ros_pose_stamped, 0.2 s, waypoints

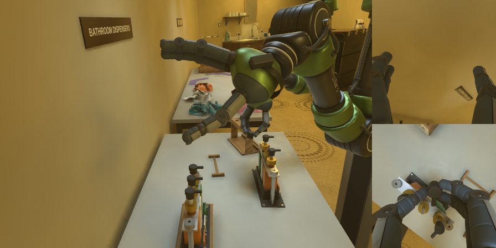R 331 -21 259, 26 20 -94, 72 -69 6, 17, tips 0 -18 145, 12 16 146, -12 16 146. L 512 495 559, 96 28 -8, -25 64 -73, 126, tips 0 75 145, 12 -74 147, -12 -74 147. Base. Camera 461 867 653, 12 -92 -37, -99 -10 -7
right_pose: {position: {x: 0.3313, y: -0.0214, z: 0.2586}, orientation: {x: -0.905, y: -0.391, z: -0.163, w: 0.038}}
right_gripper: {position: 0.0167}
right_thumb: {thumb_x: 0.0000, thumb_y: -0.0179, thumb_z: 0.1445}
right_index: {index_x: 0.0115, index_y: 0.0161, index_z: 0.1461}
right_middle: {middle_x: -0.0115, middle_y: 0.0156, middle_z: 0.1463}
left_pose: {position: {x: 0.5124, y: 0.4953, z: 0.5588}, orientation: {x: -0.386, y: 0.627, z: -0.177, w: 0.654}}
left_gripper: {position: 0.1261}
left_thumb: {thumb_x: 0.0000, thumb_y: 0.0752, thumb_z: 0.1454}
left_index: {index_x: 0.0115, index_y: -0.0741, index_z: 0.1465}
left_middle: {middle_x: -0.0115, middle_y: -0.0741, middle_z: 0.1465}
base: {forward: 0.0000, left: 0.0000, turn_left: 0.000}

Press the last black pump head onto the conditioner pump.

right_pose: {position: {x: 0.2945, y: -0.0345, z: 0.2702}, orientation: {x: -0.967, y: -0.240, z: -0.077, w: 0.034}}
right_gripper: {position: 0.0018}
right_thumb: {thumb_x: 0.0000, thumb_y: -0.0076, thumb_z: 0.1407}
right_index: {index_x: 0.0115, index_y: 0.0078, index_z: 0.1432}
right_middle: {middle_x: -0.0115, middle_y: 0.0057, middle_z: 0.1425}
left_pose: {position: {x: 0.5119, y: 0.4953, z: 0.5590}, orientation: {x: -0.385, y: 0.627, z: -0.176, w: 0.653}}
base: {forward: 0.0000, left: -0.0002, turn_left: 0.000}
